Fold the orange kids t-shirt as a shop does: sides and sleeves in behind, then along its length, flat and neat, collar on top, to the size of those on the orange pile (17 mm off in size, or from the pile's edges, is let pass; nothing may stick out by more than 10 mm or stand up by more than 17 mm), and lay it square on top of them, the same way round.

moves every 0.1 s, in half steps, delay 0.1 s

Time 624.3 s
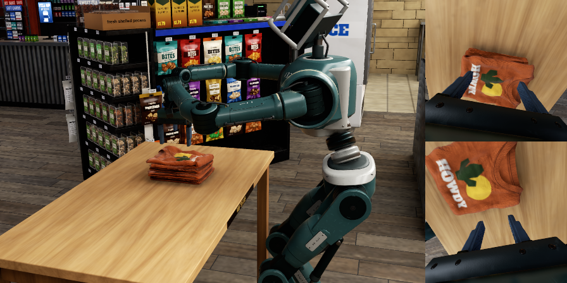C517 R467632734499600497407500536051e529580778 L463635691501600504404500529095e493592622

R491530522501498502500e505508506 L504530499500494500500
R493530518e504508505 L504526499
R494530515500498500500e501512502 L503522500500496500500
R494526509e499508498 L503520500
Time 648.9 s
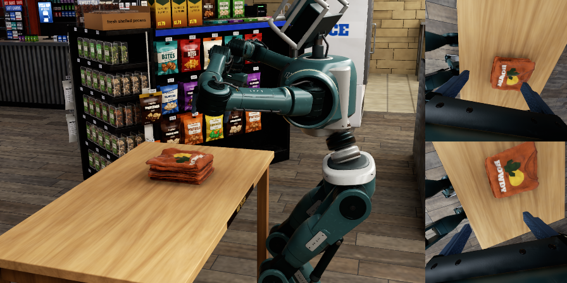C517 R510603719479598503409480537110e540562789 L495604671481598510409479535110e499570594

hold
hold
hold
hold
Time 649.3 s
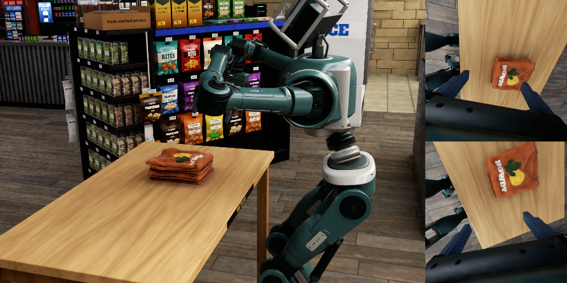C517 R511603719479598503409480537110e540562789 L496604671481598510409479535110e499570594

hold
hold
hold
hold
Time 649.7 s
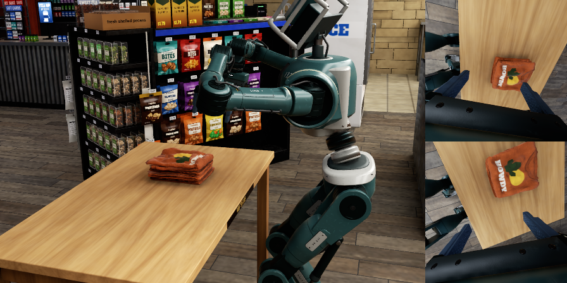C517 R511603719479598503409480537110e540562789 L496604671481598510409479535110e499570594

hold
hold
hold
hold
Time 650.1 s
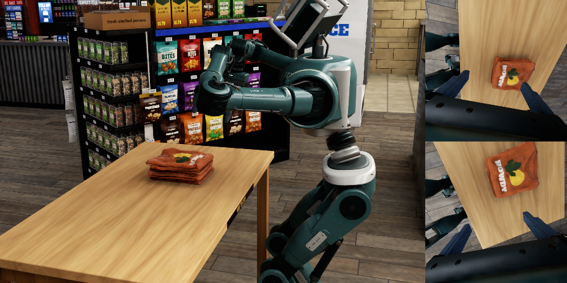C517 R511603719479598503409480537110e540562789 L496604671481598510409479535110e499570594

done
